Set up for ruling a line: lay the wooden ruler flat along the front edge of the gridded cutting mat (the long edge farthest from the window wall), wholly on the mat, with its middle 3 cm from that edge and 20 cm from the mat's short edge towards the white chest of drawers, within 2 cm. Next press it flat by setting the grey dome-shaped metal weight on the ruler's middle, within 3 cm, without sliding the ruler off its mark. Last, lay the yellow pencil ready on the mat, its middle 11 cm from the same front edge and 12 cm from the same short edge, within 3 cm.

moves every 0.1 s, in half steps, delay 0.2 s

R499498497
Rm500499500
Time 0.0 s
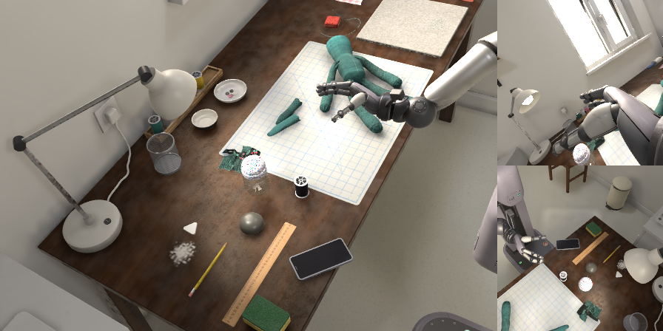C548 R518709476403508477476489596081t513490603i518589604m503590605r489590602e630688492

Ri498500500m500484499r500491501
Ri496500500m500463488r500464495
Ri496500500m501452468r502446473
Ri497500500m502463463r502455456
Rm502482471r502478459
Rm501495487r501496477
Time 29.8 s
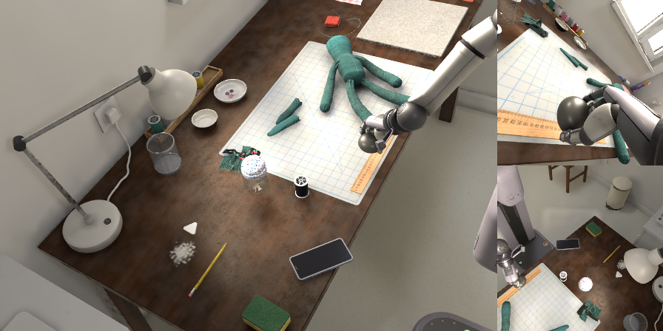C548 R550771499493600502450495586040t511506605i512578606m505538553r492537547e617675487

R513548511
R506536502
R502528501t503527496i502474499
R501516498t501509500i501491501
R501506498t500499500i500501500
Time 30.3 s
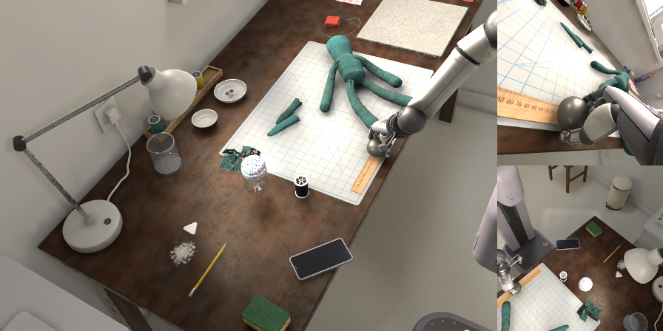C548 R556783505500600499452501588040t511506605i512578606m505538553r492537547e616681490

Rt500498500i500502500
Rt500497500i500503500
Rt500497500i500503500
Rt500485498i500507498m500499504r500498504
Rt501487498m500500505r500497505
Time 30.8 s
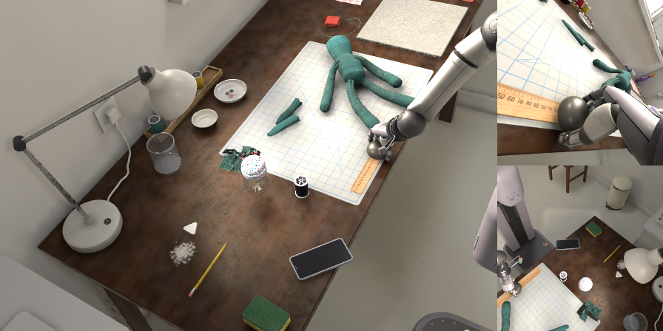C548 R556785505500600499452500588045t511502605i512581606m505538553r492537547e615683491

Rm500500505r500498506
Ri501504499m500500505r500499505
Rt501500500m500500504
Rm500499504r500500502
Rr500500501
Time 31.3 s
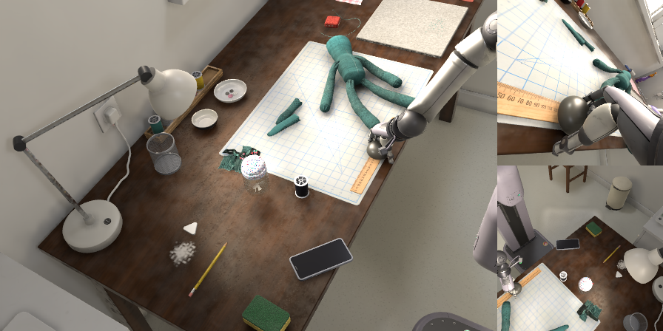C548 R556785505500600499452500588060t512489603i512585605m505537558r492534553e615683491

Rr500500501
Rm500500501
hold
hold
hold
hold
Rm500501501
hold
hold
hold
hold
hold
hold
hold
hold
hold
Rm499500501
hold
hold
hold
Rm500500501
hold
hold
hold
Rm501500501
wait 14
Rm500499500
R498496499
R500478500
R499456497m499500500
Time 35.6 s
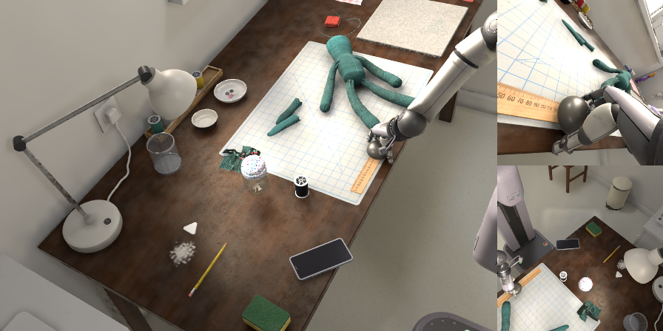C548 R556785505500600500452500588060t513489603i513589604m505536563r492534555e615683491

R496428494501500503500m500501500
R490412486504498508500e536448474
R475416473508496520500
R464432461512494529500
R461452458511494531500
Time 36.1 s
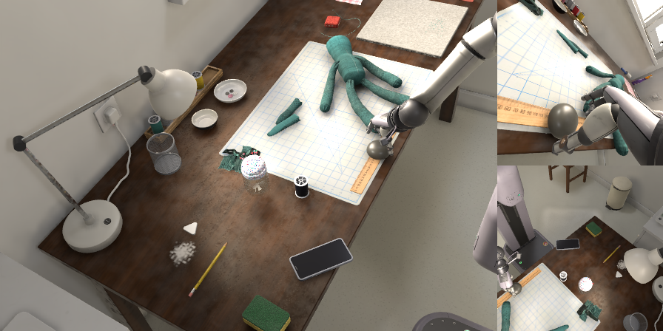C548 R555774504497600501452498588061t513489603i513589604m505536563r492534555e618676488

R465468464509494526500
R478480478505496516500
hold
hold
R499498497
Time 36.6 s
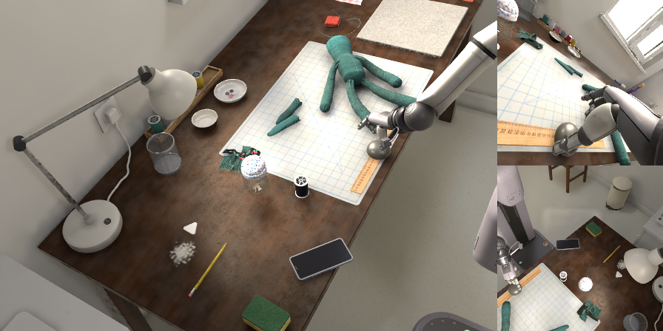C548 R548765498480598507450484585061t513489603i513589604m505537563r492534555e624677488

hold
hold
hold
R499500497
R497502497
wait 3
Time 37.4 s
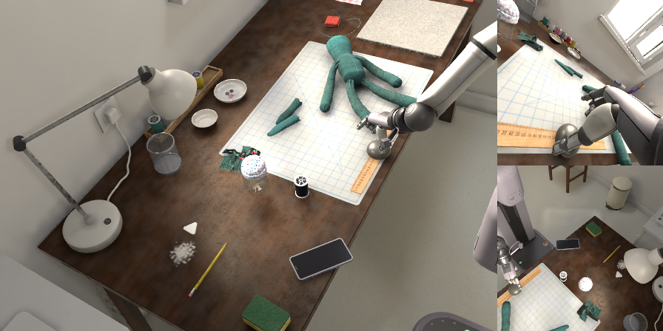C548 R548765497479598507450484585061t513489603i513589604m505537563r492534555e624677488

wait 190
R485492487501498504500t500506501i500496501
R467484473499496510500t500511498i499490498
R439474453495492515500t500515493i500490496
R418466440493490521500t500515487i500486487
R405462430491488522500t500512489i500489488e446502499
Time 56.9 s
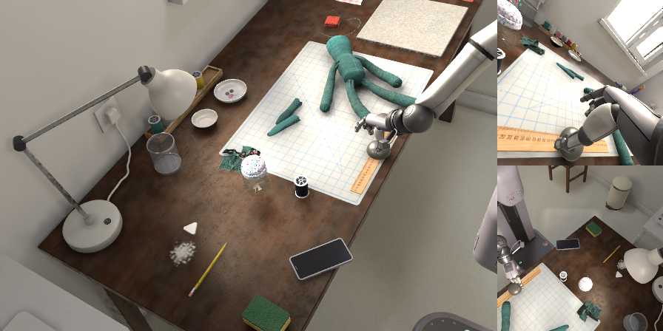C548 R546765496477597506449483585053t513495604i513584605m505537563r492534555e623677488

R398460425490486524500t500511493i500490492
R394460424490486524500t500509497i501490497
R392462424489484522500i501493499
R390464425488484519500i501495499
R390464425489484515500i500496500
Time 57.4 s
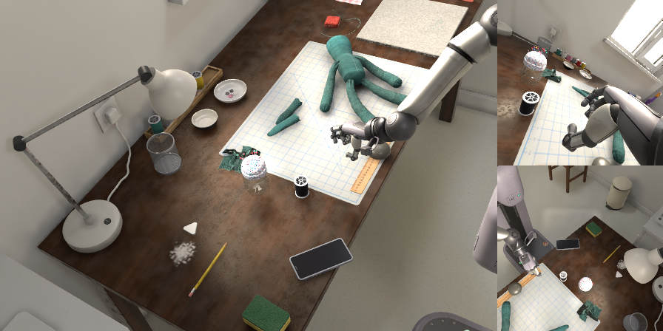C548 R524756480461592497445479581022t513515591i513564592m505537563r492534555e611677488

R389466427489484513500i500497500
R389466427488482513500t500501500
R387468428488482511500t501502500e424506469
R386470430487482508500t501504499i501495498m500500499r500500499
R386472430488482505500t501502500i500499500m499500500r500500501
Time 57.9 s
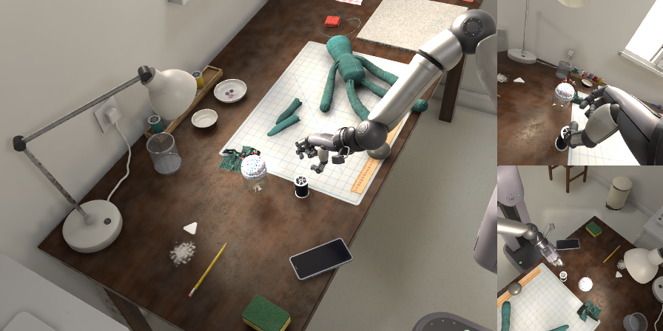C548 R501749465453587484438480576017t513518590i514558591m505537563r492534555e594675482

R384474429487480502500t500505499i501495499m500500499r500500499
R383474431487480500500t500500501i500502501m500500501r500500501
R381476431488478498500
R381478433489478496500e417514417
R378478434487478496500e419540426
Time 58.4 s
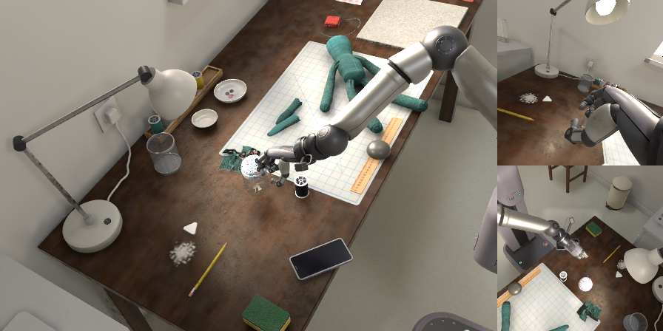C548 R477744450455584470428486568011t514522590i515556591m505537562r492534555e578676472

R378476434487478494500e423578446
R383478438487478494500m500500499
R405484451490480493500
R431492465492486493500
R462498481495492496500
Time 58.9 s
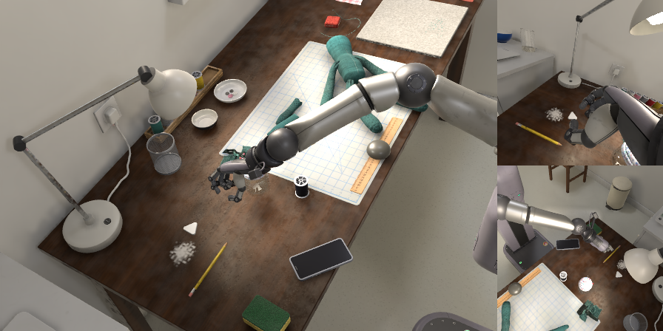C548 R452740436464583456418495557014t514521591i515558591m505537563r492534556e561686458

hold
hold
hold
hold
hold
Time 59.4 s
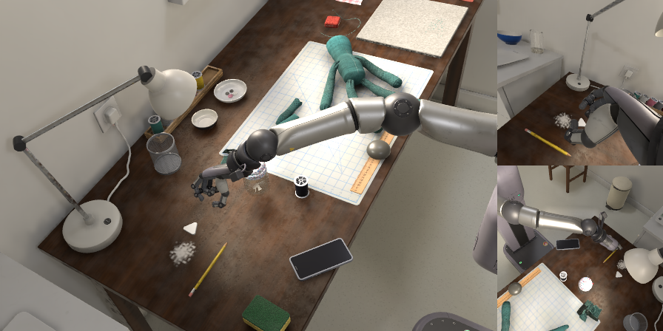C548 R445739433468582452415498553014t514521591i515558591m505537562r492534556e554699451

hold
hold
R503496499
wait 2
R503498499
hold
R503498499
hold
R503500499
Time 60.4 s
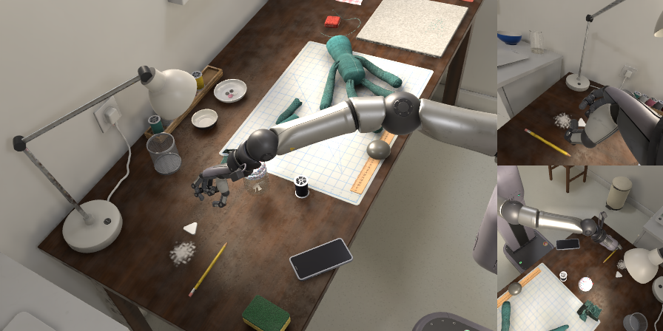C548 R445739433468582452415498553014t514521591i515558591m505537562r492534556e554699451

R503510499e500512500
R503524499e500526500
R501542498e500544500
R501554498e498552499
R501564498e498560499
R501566498e500562500
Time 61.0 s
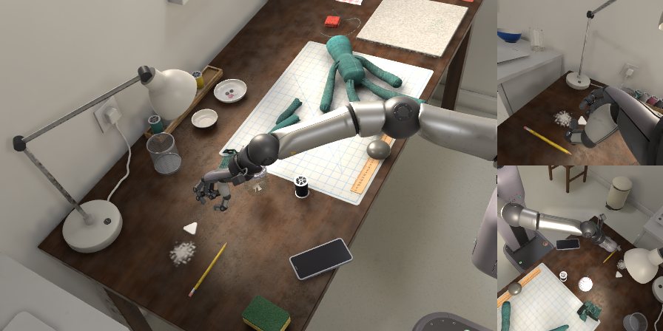C548 R445743433468582452415498553014t514521591i515558591m505537562r492534556e554702451

R503558499e500558500
R503554499e500556500
R503554499e500558500
R501556498e500560500
R501554498e500556500
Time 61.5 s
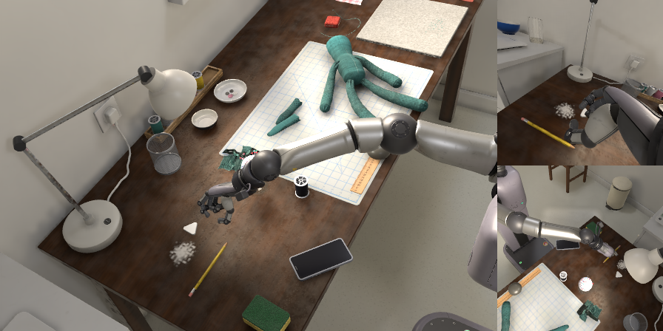C548 R445756433468582452415498553014t514521591i515558591m505537562r492534556e554714451

R501550498e500552500
R503546499e500548500
R503550499e500552500
R503552499e500556500
R501548498e501556498
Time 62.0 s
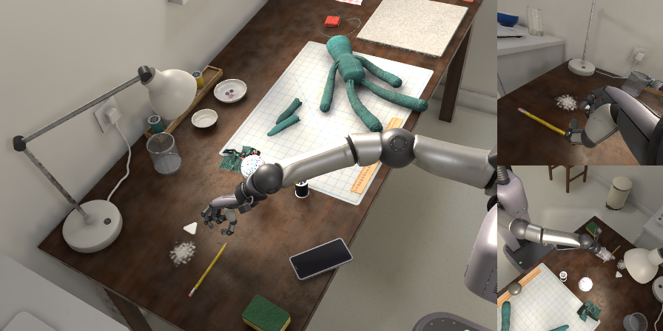C548 R445768433468582452415498553014t514521591i515558591m505537562r492534556e554726451

R501536498e501546498
R501520498
hold
hold
hold
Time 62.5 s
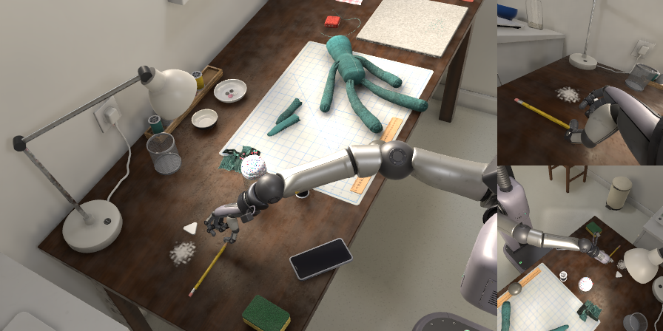C548 R445776433468582452415498553014t514521591i515558591m505537562r492534556e554736451

R494512486
R488524473
R479538460500498500500
R478544457
R484546465
R490544478
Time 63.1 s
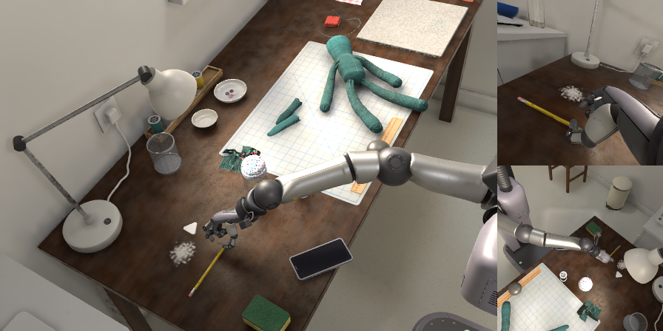C548 R444780430468582452415498553014t514521591i515558591m505537562r492534556e552739447

R495538490
R499532496
R501520498
hold
hold
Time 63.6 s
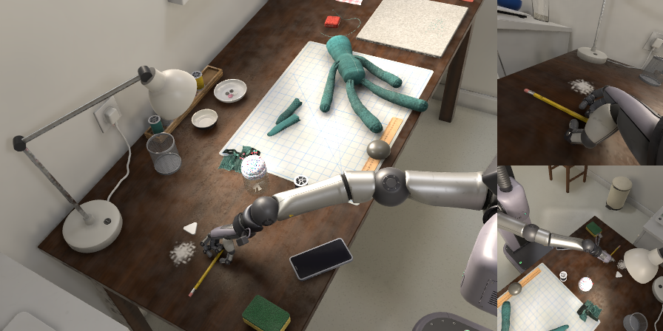C548 R441788425469582452415498552014t514521591i515558591m505537562r492534556e550747440

hold
Rt500505499i500495500
R501504498
R501502498t500505500
Ri500495500
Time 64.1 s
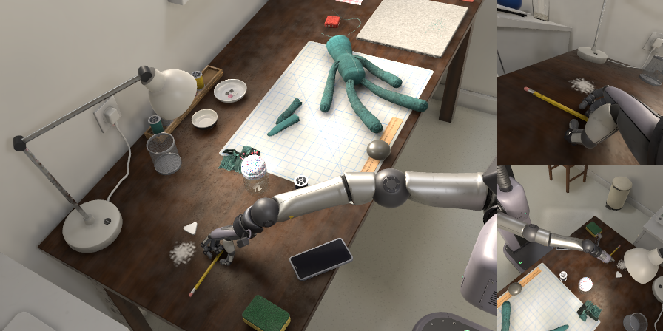C548 R441789425469582452415498552013t514521591i515557591m505537562r492534555e550747440

Ri500495500
Rt500501500
R501500498t500502500i500495500
Rt500503500i500495500
Rt500504500i500500499
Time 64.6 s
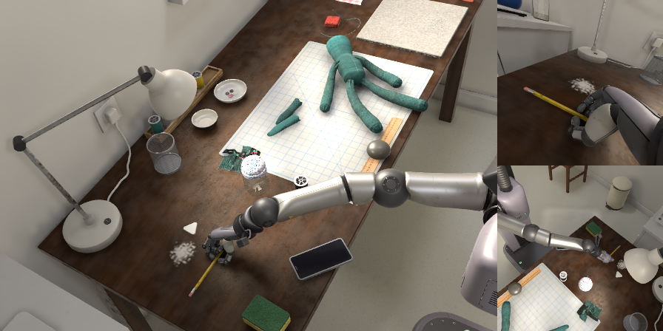C548 R441789425469582452415498552004t514527591i515549592m505536562r492534555e550747440

Rt500504500i500501500
R503500499t500504500i500502500
Rt500504499
Rt500500499i500499500
Rt501502498i501496498m500500499r500500498
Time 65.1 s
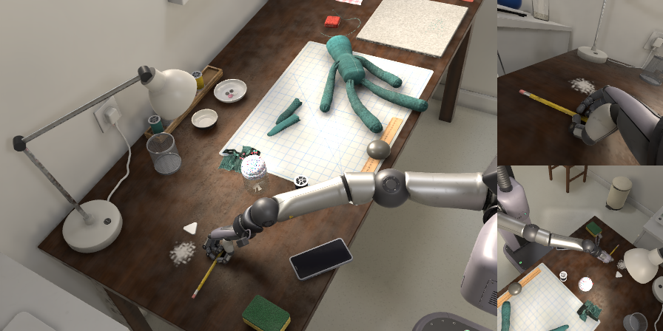C548 R441789425469582452415498552000t514531591i515548592m505537562r492534556e550747440

Rt501502498m500500497
Rt501504498i501496498r500500498
Rt501503498i500498499m500500497r500500498
Rm500500497r500500498
Rr500500498
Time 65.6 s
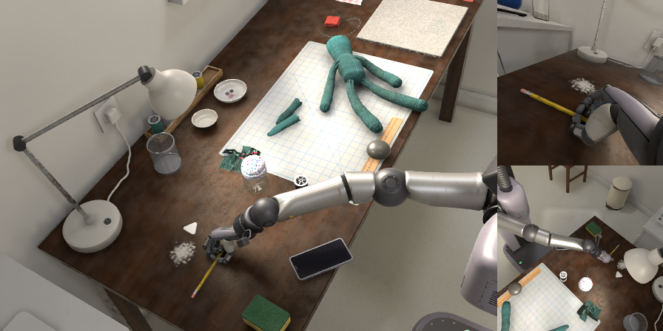C548 R441789425469582452415498552000t514531590i516547591m505537560r492534554e550747440

Rt500502499r500501498
hold
R501490498
R502482501
R506466500
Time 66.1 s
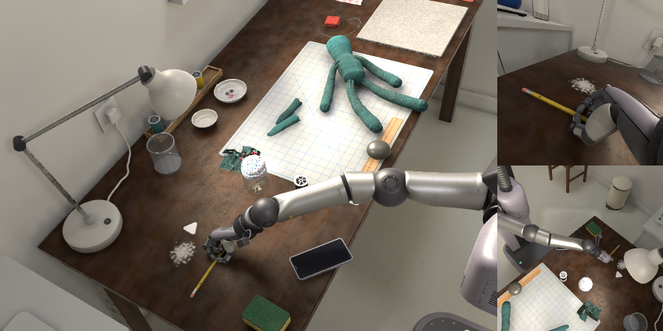C548 R441789425469582452415498552000t515532590i516547591m505537557r492535551e550747440

R510458501
R515450500
R515454500
R513466500
hold
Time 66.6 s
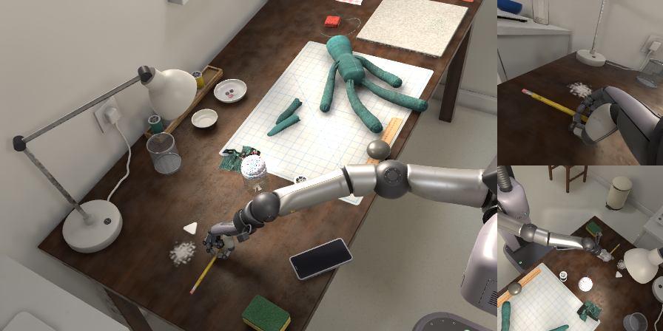C548 R442783425469582452415498552000t515532590i516547591m505537557r492535551e551742443

hold
hold
hold
R513482504
R530462512
R557440525
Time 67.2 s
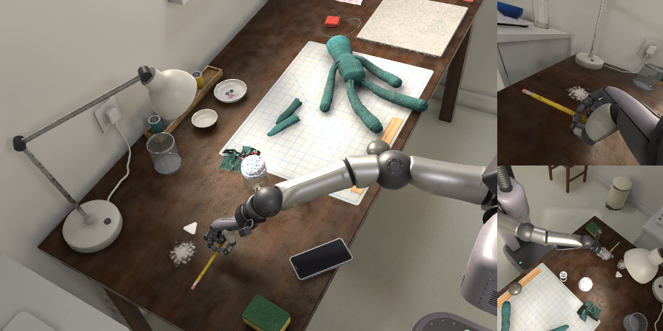C548 R444779425469582452415498552000t515532590i516547591m505537557r492535551e552738446

R583430537
R607438547
R622452552
R630470554e608412575
R633482557499502497500t500503499e613426566
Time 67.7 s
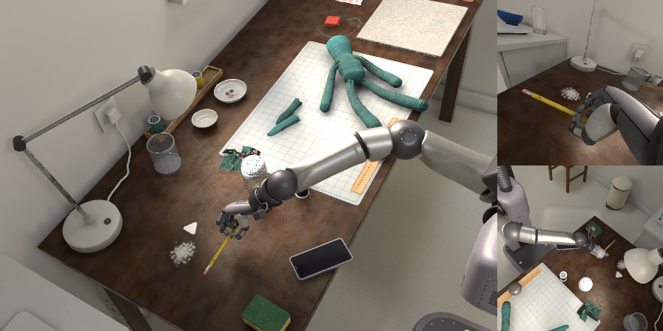C548 R453770430468582452415498553000t515532590i516547591m505537557r492535551e562723459

R632490561i501497499m500500499r500500499
R630494567
R623496575i500496498m500501498r500500498
R618498584t500504498
R609502594r500501499
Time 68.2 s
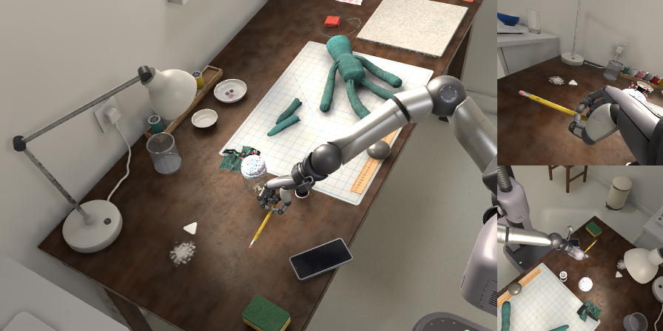C548 R482765444468582452416498554000t515532590i516547592m505537556r492535550e585708473

R600504601m500500499
R592506607
R584508613501502498500
R578510617t500503499i500497499
R575510621t500502499i500498499m500500501r500499501
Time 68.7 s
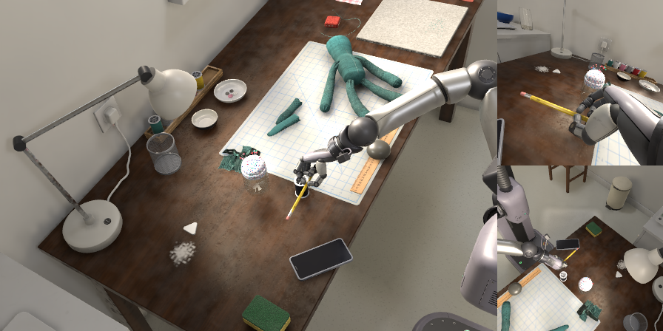C548 R504765463468582452416499554000t514532590i515547591m505537554r492536548e610714487

R575510621m500500502
R574514618r500499502
R565530607502500501500m500500502
R555550591
R539568567
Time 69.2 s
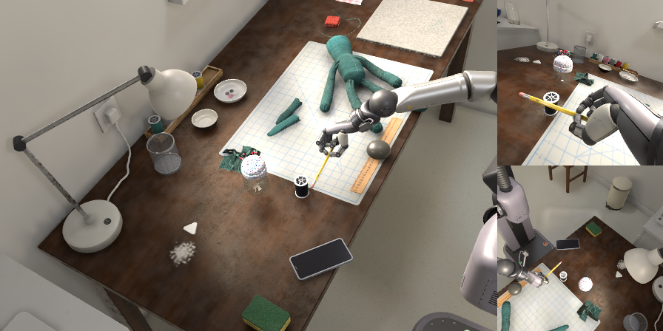C548 R520767488468582452416499555000t514532590i515547592m505537556r492535550e629728493

R529578547t501503499i501497499
R518576529
R513568519
R505552510i500498499
R503538503t500502499
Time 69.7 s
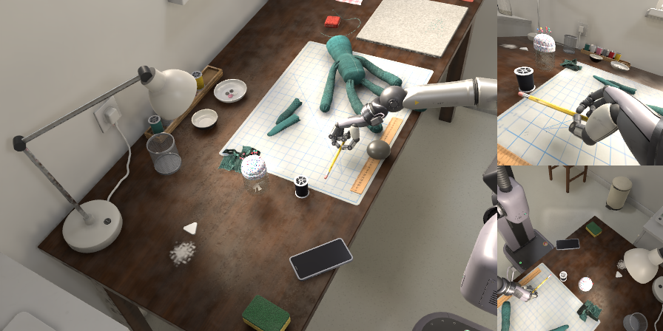C548 R529780503468582453416498554000t514532591i516547592m505537557r492535551e635738494

R500520500t500501500i500499500
Rt500499500i500501500
Rt500498500i500502500
Rt500496500i500504500
Rt500490501i499510500m500500502r500499502
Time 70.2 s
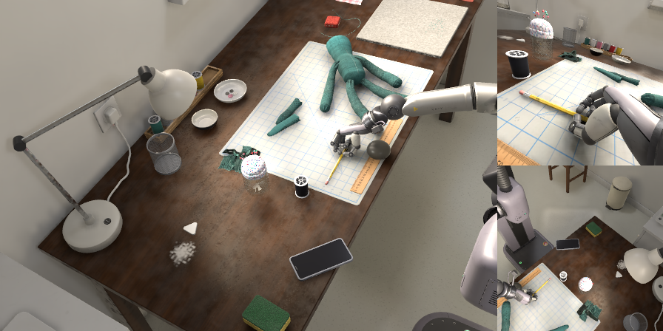C548 R529788504468582453416498555000t514531591i516547592m505537557r492535551e634739494

Rm500499504r500499503
Rr500499504
Rt500498499m500500503
Rm500500502r500500502
Rt500500499
